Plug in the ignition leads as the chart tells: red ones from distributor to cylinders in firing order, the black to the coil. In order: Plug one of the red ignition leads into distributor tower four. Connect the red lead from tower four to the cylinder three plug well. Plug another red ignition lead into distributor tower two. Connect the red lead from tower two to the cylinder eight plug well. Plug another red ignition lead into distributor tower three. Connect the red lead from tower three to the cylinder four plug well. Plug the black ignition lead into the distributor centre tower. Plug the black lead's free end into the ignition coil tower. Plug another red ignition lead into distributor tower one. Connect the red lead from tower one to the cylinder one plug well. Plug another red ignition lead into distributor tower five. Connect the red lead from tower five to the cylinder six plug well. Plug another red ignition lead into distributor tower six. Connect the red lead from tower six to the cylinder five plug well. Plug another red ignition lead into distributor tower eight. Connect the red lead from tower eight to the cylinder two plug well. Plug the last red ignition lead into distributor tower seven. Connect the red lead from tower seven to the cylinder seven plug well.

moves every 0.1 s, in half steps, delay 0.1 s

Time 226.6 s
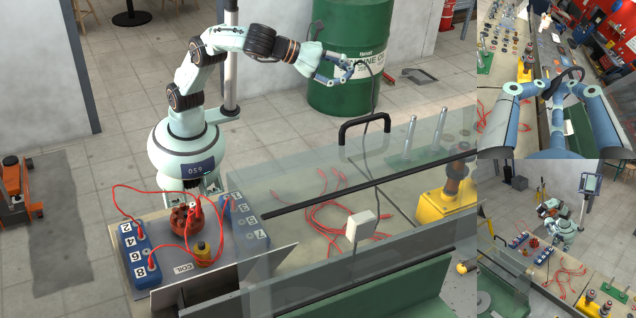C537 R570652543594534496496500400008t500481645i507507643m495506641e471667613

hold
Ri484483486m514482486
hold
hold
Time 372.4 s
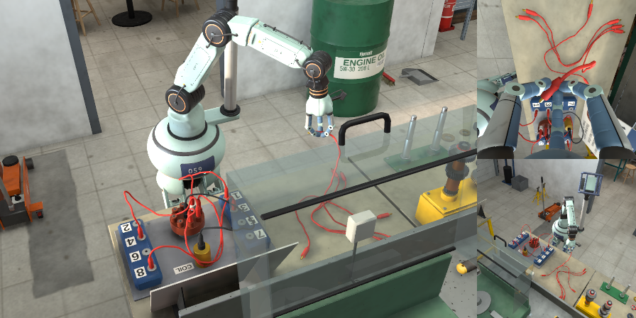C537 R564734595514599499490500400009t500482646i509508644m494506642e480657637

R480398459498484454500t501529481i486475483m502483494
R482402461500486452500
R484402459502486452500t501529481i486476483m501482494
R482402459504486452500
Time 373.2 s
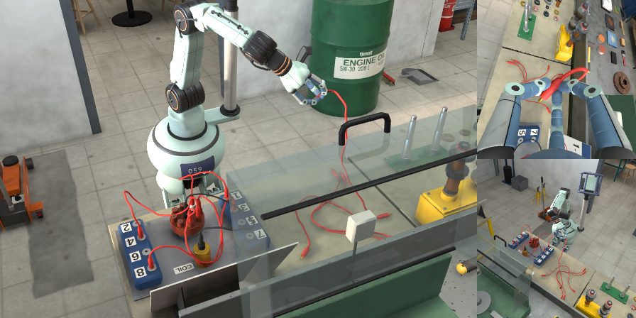C537 R557687576576565510513500401010t500482646i508507644m493505642e458650640

R490424466508490460500t501531481i487477484m501484495
R493442474507490468500
R495460482505492478500
R500480490503496488500
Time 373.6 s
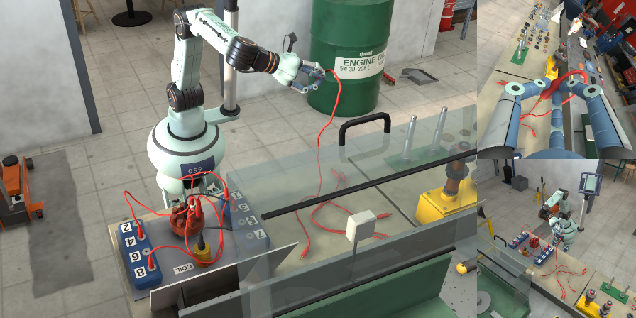C537 R555669569590539519521499402010t500482646i508507644m492505642e458652633

hold
Rt501531480
hold
hold
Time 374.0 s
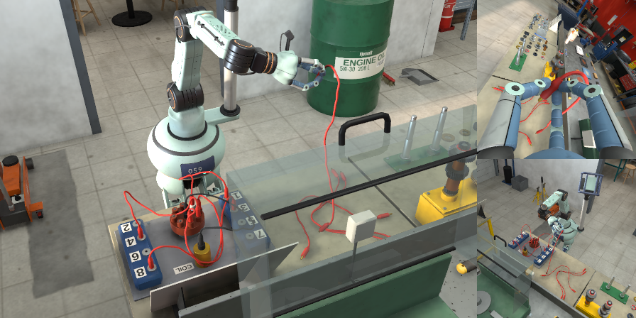C537 R555666568592534521523500403010t500482646i508507644m492505643e458653631

hold
hold
hold
R500502502
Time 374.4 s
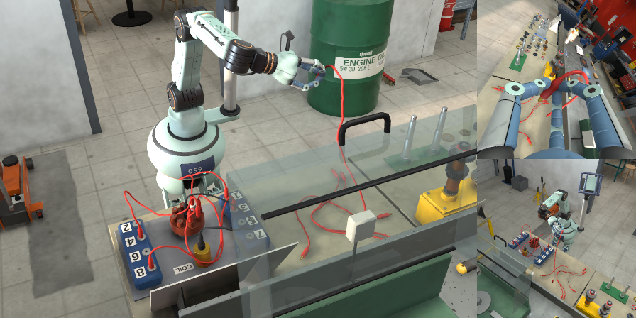C537 R555667568592534521523500403010t500482646i508507644m492505643e459653631

hold
Rt501531479i487477485m501484495
hold
hold
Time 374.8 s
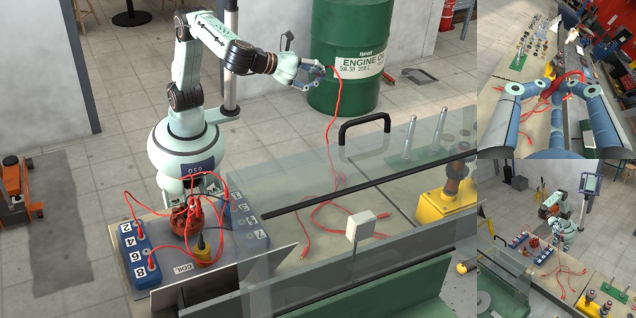C537 R555667568591534521523500403010t500482646i508507644m492505643e458652632

hold
hold
hold
hold
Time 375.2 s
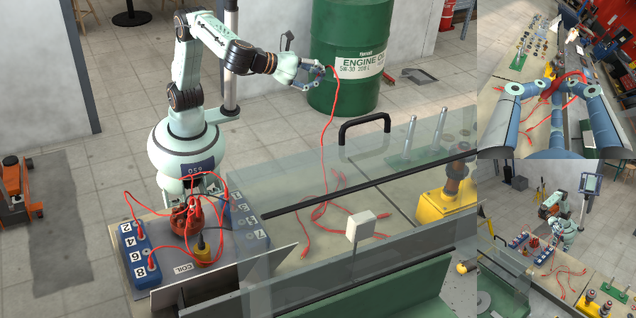C537 R555667568591534521523500403010t500482646i508507644m492505643e458652632

hold
hold
hold
hold
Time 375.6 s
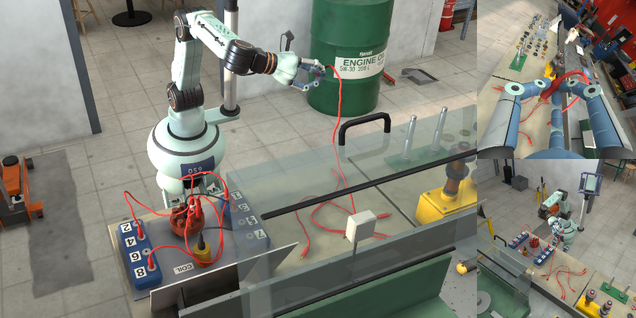C537 R555667568591534521523500403010t500482646i508507644m492505643e458652632

hold
R480500511500498500500
R459500524500494500500
R449498532500492500500
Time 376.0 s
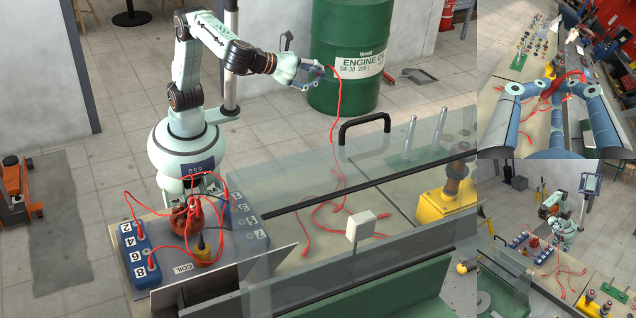C537 R554667569591534522523500403010t500482646i508507644m492505643e458652633

R451500530500494500500
R453500528500494500500
R453500528500492500500
R453500528500492500500
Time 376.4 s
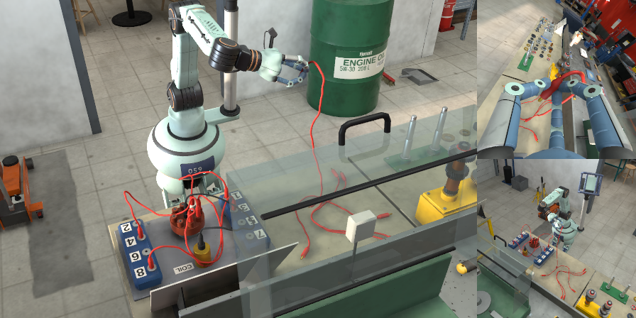C537 R543667575590534526528500404010t500482646i508507644m492505643e453649639

R451500528500492502500
R451498530500492502500
R453500530500494500500
R453500528500494500500
